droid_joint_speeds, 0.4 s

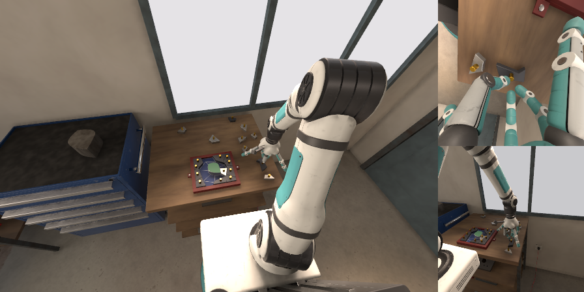R joints 20 23 124 0 34 14, 462 -146 74, -1 0 -100, 83 -55 0, 17, tips 0 -16 147, 111 -36 131, 9 13 146, -10 13 146, -113 -37 129. Torso joints 725. Base. Camera 16 174 804, 61 -10 -79, -16 -99 0

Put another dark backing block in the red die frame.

[0.00, 0.14, 0.01, 0.00, -0.17, -0.03, 0.87, 0.000, -0.002, 0.000, 0.000, 0.000, 0.000, 0.001, 0.003, 0.000, -0.003, 0.002, 0.000, 0.000, 0.000, 0.000, 0.000, 0.000, 0.000, 0.000]
